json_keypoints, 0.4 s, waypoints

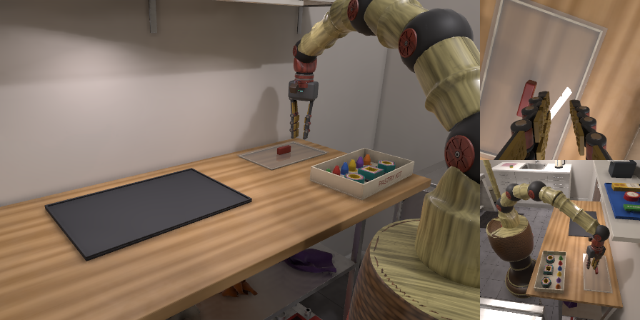R 518 -628 94, -1 0 -100, -100 4 1, 25. Base. Camera 136 634 446, 41 -85 -33, -90 -45 2
{"arm": {"points": [518.3, -628.1, 214.2, 540.1, -628.5, 94.1, 494.9, -626.7, 94.4]}, "base": [0.0, 0.0, 0.000]}

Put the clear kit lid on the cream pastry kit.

{"arm": {"points": [573.1, -630.0, 184.6, 593.8, -638.7, 64.5, 552.2, -620.8, 64.6]}, "base": [-0.1, -0.2, 0.000]}
